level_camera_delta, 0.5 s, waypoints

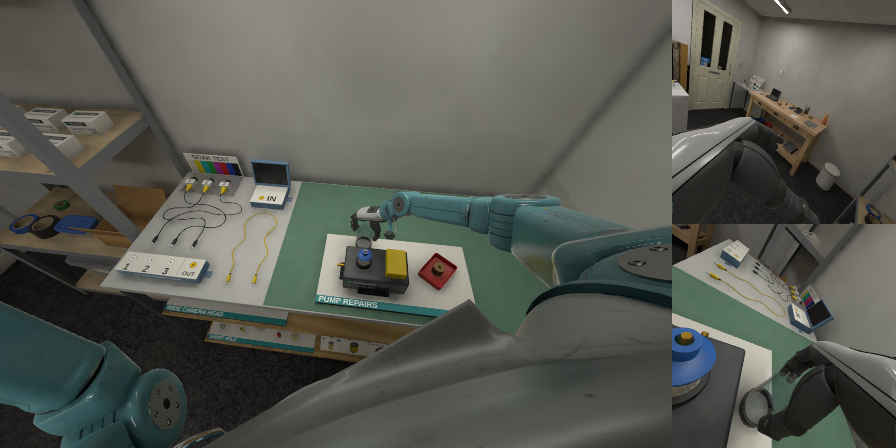R 100 676 513, 0 100 0, -80 0 60, 62, tips 15 8 124, 21 85 126, 4 85 126. L -538 215 95, -68 48 55, 62 0 78, 96, tips 15 12 123, 21 -106 124, 4 -106 125. Base. Head -26 51. Camera 1573, 0 78 63, 100 0 0

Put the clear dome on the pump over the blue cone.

R499506501500500500489t500502500i500490500m500497500 L500500500 B500499500
